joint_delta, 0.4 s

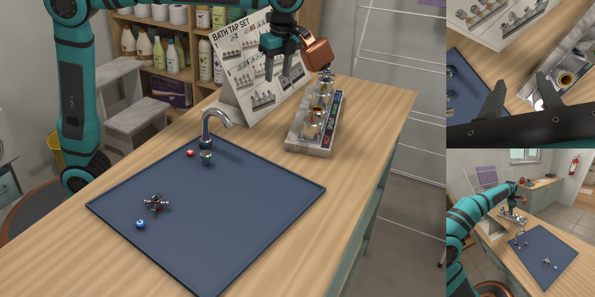R joints 6 4 88 4 90 53, 693 -49 179, -3 7 -100, 86 51 1, 47. Base. Camera 567 -1078 652, -2 82 -58, 100 2 -1

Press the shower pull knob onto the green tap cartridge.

R619423580528501655500 B500500500
